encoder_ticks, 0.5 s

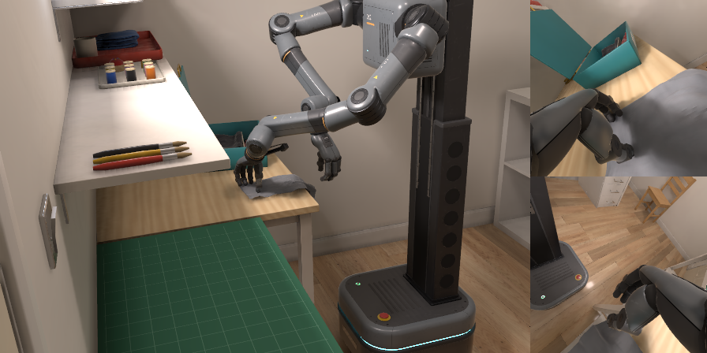R joints 81 26 -115 111 63 -36 2, 337 53 835, 12 -32 -94, -31 89 -34, 30, tips 17 24 124, 26 70 125, 6 71 124, -15 70 121. L joints 44 22 -60 67 77 -44 -43, 571 -21 798, 0 -3 -100, -21 98 -3, 55, tips 18 -11 124, 27 -82 125, 6 -82 125, -16 -82 121. Torso joints 757. Base. Camera 979 1785 1581, -22 -90 -38, -96 27 -6
2967,2348,741,3315,2764,1637,2075,30,17,24,124,26,70,125,6,71,124,-15,70,121,2546,2300,1360,2815,2923,1544,1561,55,18,-11,124,27,-82,125,6,-82,125,-16,-82,121,757,0,0,2048

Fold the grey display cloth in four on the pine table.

2852,2470,788,3397,2537,1646,2273,35,17,21,124,26,72,125,6,73,125,-15,73,121,2572,2264,1377,2733,2963,1534,1499,55,16,-12,124,26,-82,125,6,-83,125,-16,-83,121,757,0,0,2048
